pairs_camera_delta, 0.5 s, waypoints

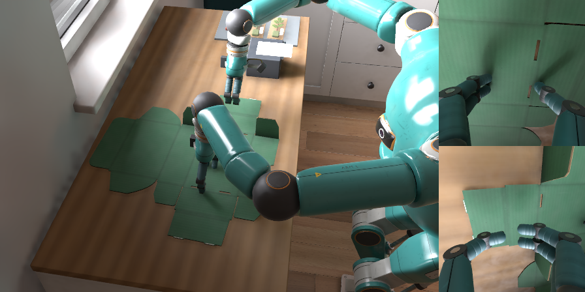R 45 -135 1400, -3 83 56, -23 54 -81, 17, tips 0 -18 130, 12 16 130, -12 16 130. L -34 75 1245, -3 69 72, -23 70 -68, 72, tips 0 47 145, 12 -41 145, -12 -44 146. Base. Camera 951, -1 -71 -71

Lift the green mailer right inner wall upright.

R: position x=-1 y=+4 z=+4 rotation rx=+1.8 ry=+0.4 rz=-0.1 grip=+2 thumb thumb_x=+0 thumb_y=-2 thumb_z=+0 index index_x=+0 index_y=+2 index_z=+0 middle middle_x=+0 middle_y=+2 middle_z=+0 | L: position x=+1 y=+8 z=+6 rotation rx=-0.8 ry=+0.0 rz=+0.0 grip=+2 thumb thumb_x=+0 thumb_y=-1 thumb_z=+0 index index_x=+0 index_y=-4 index_z=+1 middle middle_x=+0 middle_y=+0 middle_z=+0 | base forward=+0 left=+0 turn_left=+0.0
